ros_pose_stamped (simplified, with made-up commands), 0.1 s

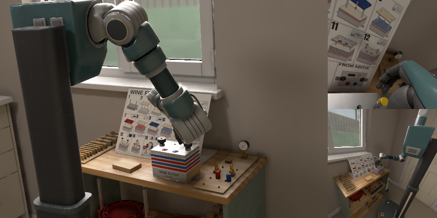R 484 -160 131, 0 0 -100, 76 -65 0, 26, tips 11 24 125, 24 65 125, 6 65 125, -10 40 66, -22 39 59. Base. Camera -970 -700 701, 88 38 -27, 37 -93 -7
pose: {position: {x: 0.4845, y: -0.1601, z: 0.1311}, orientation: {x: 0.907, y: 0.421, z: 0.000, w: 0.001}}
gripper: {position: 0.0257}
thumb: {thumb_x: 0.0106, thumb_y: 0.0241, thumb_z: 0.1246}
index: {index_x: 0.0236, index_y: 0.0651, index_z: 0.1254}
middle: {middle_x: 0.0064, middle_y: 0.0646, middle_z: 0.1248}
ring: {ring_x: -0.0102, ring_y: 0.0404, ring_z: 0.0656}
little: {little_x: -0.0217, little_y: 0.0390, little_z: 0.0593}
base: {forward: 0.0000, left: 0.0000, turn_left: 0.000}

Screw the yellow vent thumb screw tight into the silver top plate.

pose: {position: {x: 0.4744, y: -0.1579, z: 0.1302}, orientation: {x: 0.908, y: 0.420, z: 0.001, w: 0.001}}
gripper: {position: 0.0203}
thumb: {thumb_x: 0.0167, thumb_y: 0.0294, thumb_z: 0.1247}
index: {index_x: 0.0234, index_y: 0.0644, index_z: 0.1252}
middle: {middle_x: 0.0059, middle_y: 0.0655, middle_z: 0.1250}
ring: {ring_x: -0.0103, ring_y: 0.0399, ring_z: 0.0651}
little: {little_x: -0.0214, little_y: 0.0390, little_z: 0.0594}
base: {forward: 0.0002, left: 0.0002, turn_left: 0.001}
